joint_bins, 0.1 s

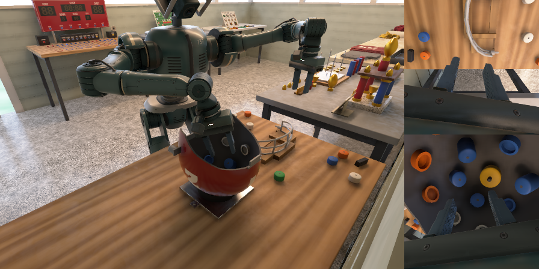R joints 92 33 -91 87 -88 72 -89, 549 -96 161, 17 26 -95, -58 -75 -31, 54. L joints 115 58 -102 97 -76 97 -49, 463 309 262, 1 -1 -100, -100 -3 -1, 40. Torso joints 318. Base. Camera 1020 -420 556, -75 41 -51, 48 88 0

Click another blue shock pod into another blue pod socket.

132 133 134 140 136 131 138 125 128 128 128 128 128 128 128 92 128 128 128 128
